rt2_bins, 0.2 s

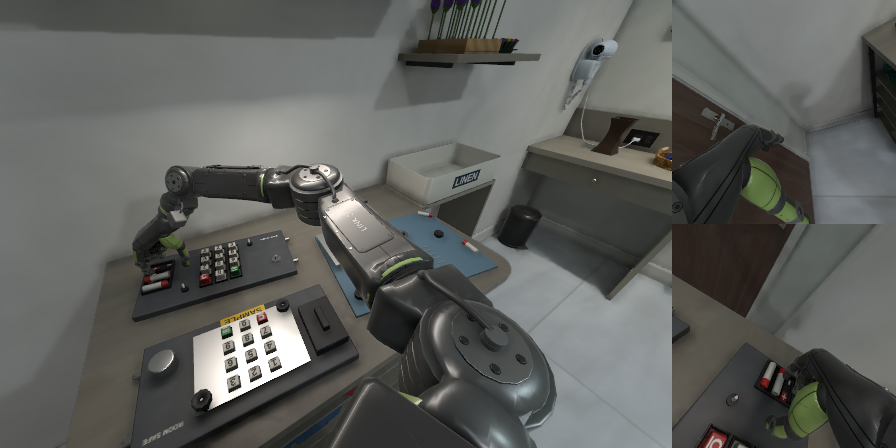R 645 -178 56, 0 0 -100, 54 84 0, 38, tips 15 10 124, 15 83 126, 6 44 74, -10 41 66, -21 40 59. L 385 445 226, 0 0 -100, -100 0 0, 96, tips 15 12 123, 21 -106 124, 4 -106 125, -13 -107 122, -28 -104 102. Base. Head -54 35. Camera 73 -70 477, 48 -66 -58, -81 -58 0

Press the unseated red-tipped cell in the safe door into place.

0 127 127 122 128 128 128 155 128 128 128 128 128 128 128 128 128 128 128 128 127 127 128 128 128 128 128 128 128 0 128 128 128 128 128 128 128 128 128 128 128 128 128 128 128 128 128 128 128 128
